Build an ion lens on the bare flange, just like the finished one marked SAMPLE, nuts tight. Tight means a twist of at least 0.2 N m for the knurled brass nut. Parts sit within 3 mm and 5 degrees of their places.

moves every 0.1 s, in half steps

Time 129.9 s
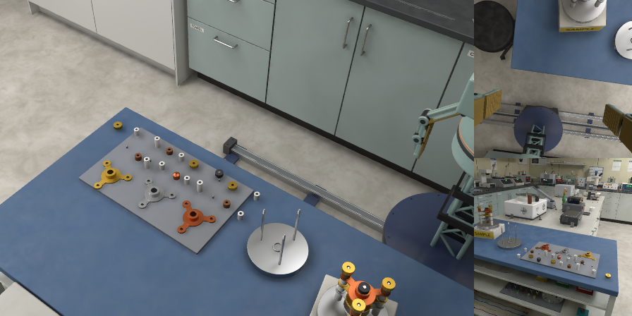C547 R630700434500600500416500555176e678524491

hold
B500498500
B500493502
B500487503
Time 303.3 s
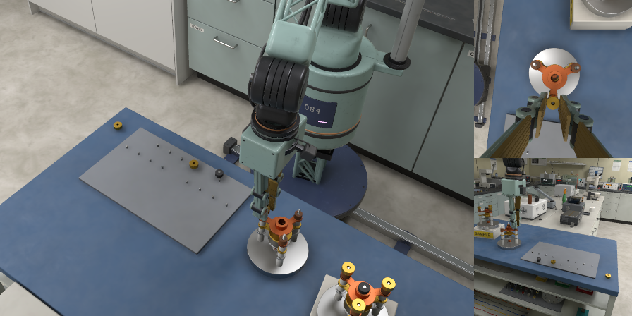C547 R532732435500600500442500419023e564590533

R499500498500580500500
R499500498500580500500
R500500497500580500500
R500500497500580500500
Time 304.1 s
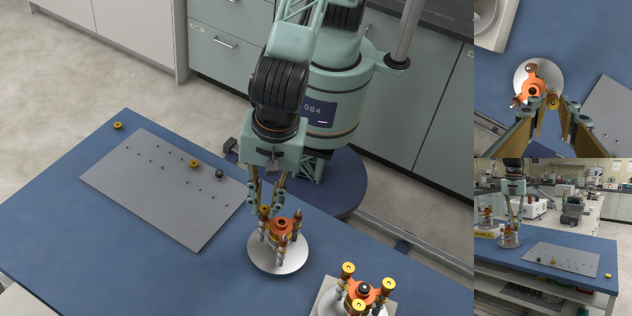C547 R532733435500600500402500520023e564590533

R499500498500580500500
R499500498500580500500
R499500498498580501500
R499500498498580501500
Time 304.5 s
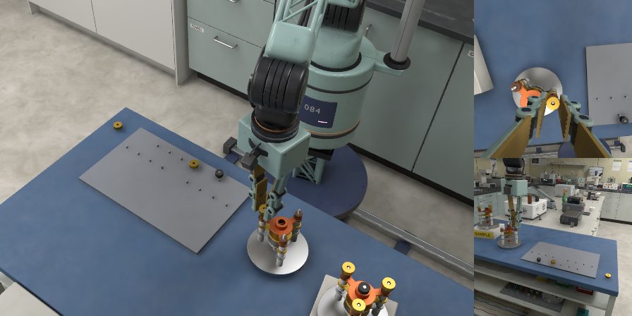C547 R532733435500600501437500578023e564590532

R499500498500580500500
R499500498500578500500
R499500498500578500500
R499500498498580501500
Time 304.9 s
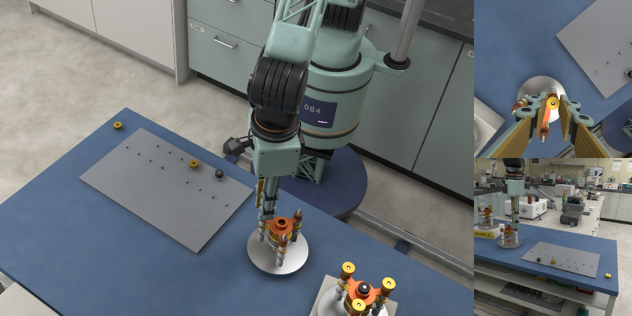C547 R532733435500600501493500600023e564591532

R499500498500580500500
R499500498500580500500
R499500498500580500500
R500500500498580501500
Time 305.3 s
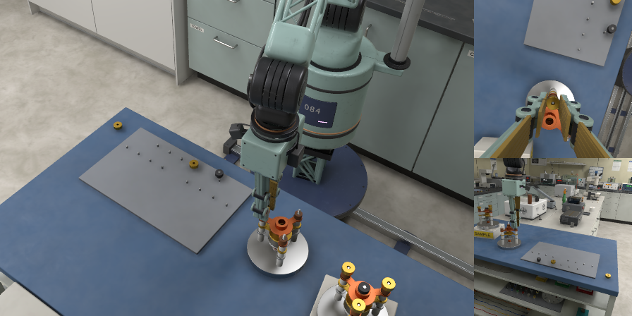C547 R532733435500600501552499586023e564591532

R500500500498580501500
R500500500500580500500
R500500500500580500500
R500500500500578500500
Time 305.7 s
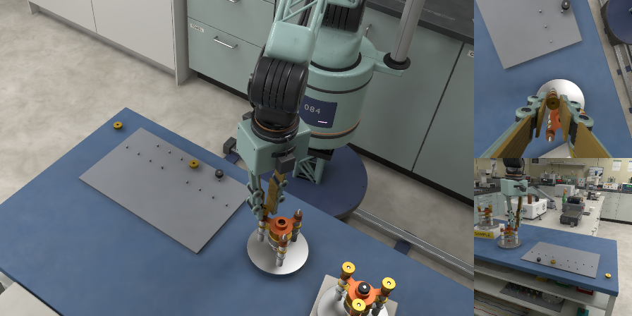C547 R532733435500600500588500547023e564590533

R500500500500578500500
R500500500500570500500
R500500500500540500500
R500500500500512500500
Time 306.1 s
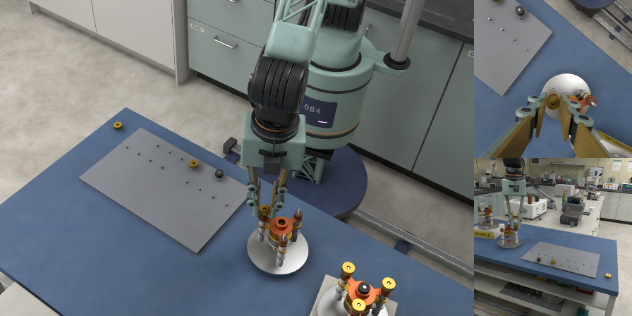C547 R532733435500600500600500495023e564590533

hold
hold
R500500500500466500510
R500500500500432500500
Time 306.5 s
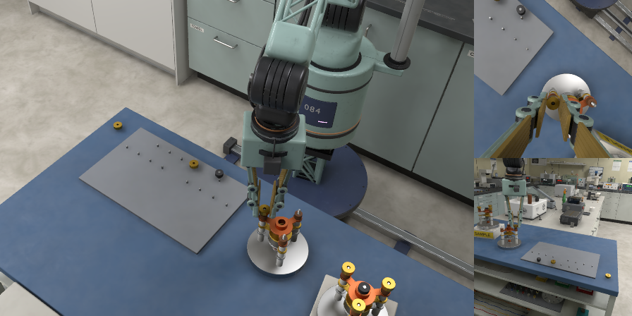C547 R532733435500600500600500497023e564590533

R500500500500420500500
R500498500500420500500
R500498500500420500500
R500500500500420500500
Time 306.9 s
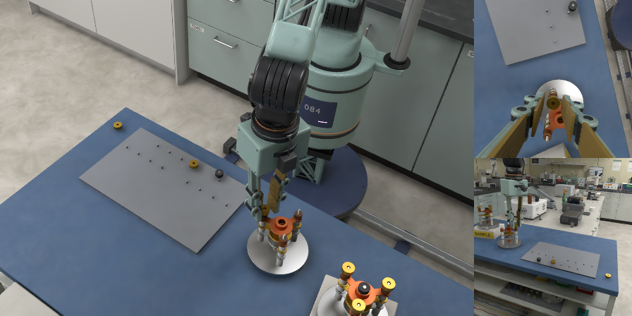C547 R532733435500600500580500560034e564590533

R500500500500420500500
R500500500500420500500
R500500500500420500500
R500500500500422500500
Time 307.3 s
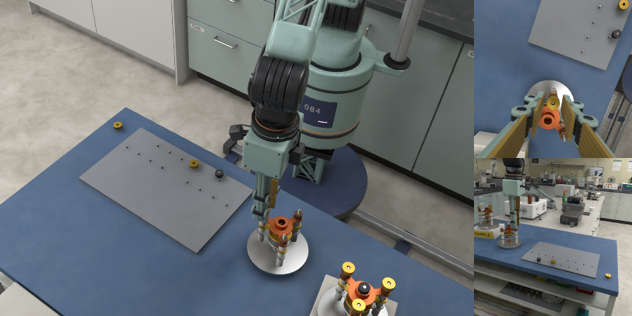C547 R532733435500600500538500593034e564590533

R500500500500422500500
R500498500500420500500
R500500500500420500500
R498500501500420500500
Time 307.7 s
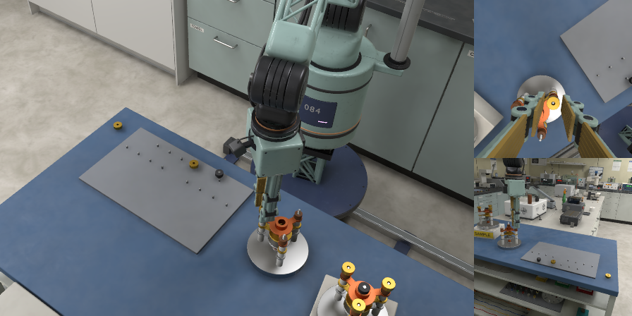C547 R532732435500600500478500598034e564590533

R498500501500420500500
R500498500500422500500
R502500499500422500500
R500500500501420502500
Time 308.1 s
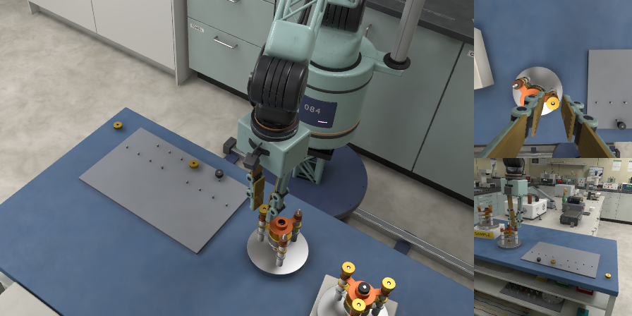C547 R532732435500600500426500568034e564590533

R500500500501420502500
R500500500500422500500
R500500500500422500500
R500500500500420500500
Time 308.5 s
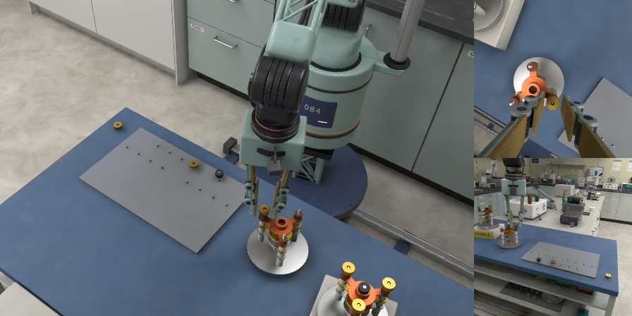C547 R532732435500600500400500506034e564590533

R500498500500420500500
R500500500500422500500
R500500500500420500500
R500500500500420500500
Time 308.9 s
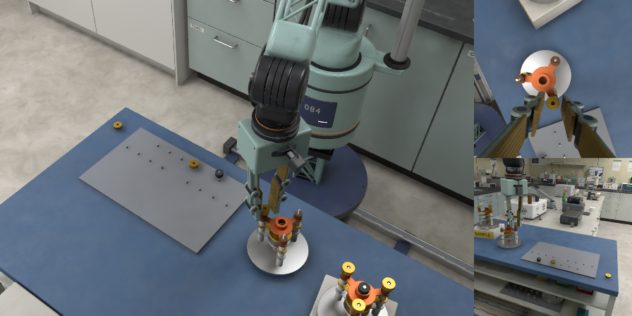C547 R532732435500600500415500447034e564590533

R500498500500422500500
R500498500500422500500
R500500500500420500500
R500500500500420500500
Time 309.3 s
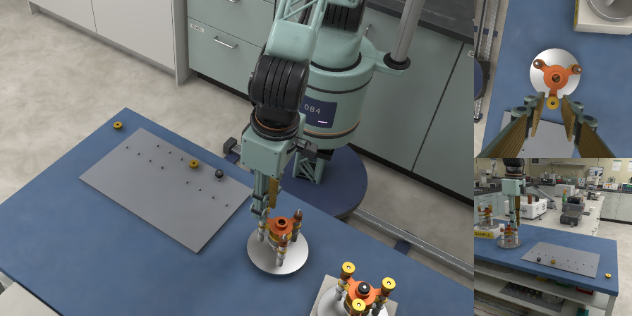C547 R532732435500600500454500411034e564590533

R500500500500420500500
R500500500500420500500
R500500500500422500500
R500500500500422500500
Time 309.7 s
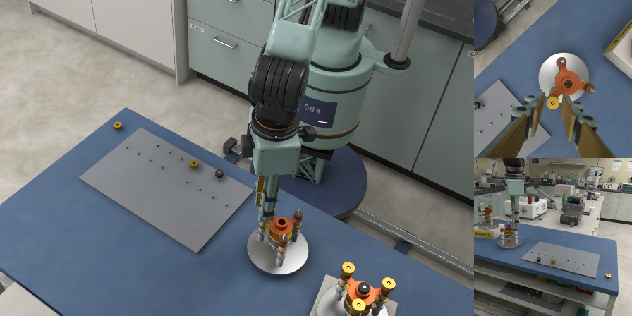C547 R532732435500600500513500401034e564590533

R500500500500420500500
R500500500500420500500
R500498500500422500466
R500498500500464500500
